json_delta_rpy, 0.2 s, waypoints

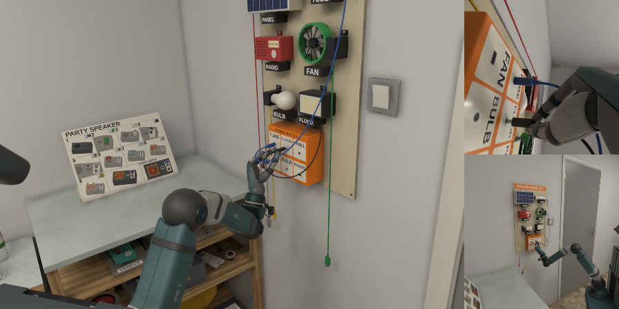R 657 -167 1049, 29 -68 68, 39 73 56, 0, tips 12 41 124, 16 57 127, 7 45 66. Base. Camera -365 -377 1454, 88 30 -36, 30 -95 -7

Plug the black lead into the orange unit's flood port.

{"arm": {"position": {"x": 1.5, "y": -3.1, "z": -0.1}, "rotation": {"roll": -0.1, "pitch": 0.4, "yaw": 0.0}, "thumb": {"thumb_x": 3.5, "thumb_y": 11.3, "thumb_z": -3.4}, "index": {"index_x": 3.0, "index_y": -15.0, "index_z": -5.0}, "middle": {"middle_x": 0.0, "middle_y": 0.0, "middle_z": -2.1}}, "base": {"forward": 0.3, "left": 0.0, "turn_left": 0.0}}
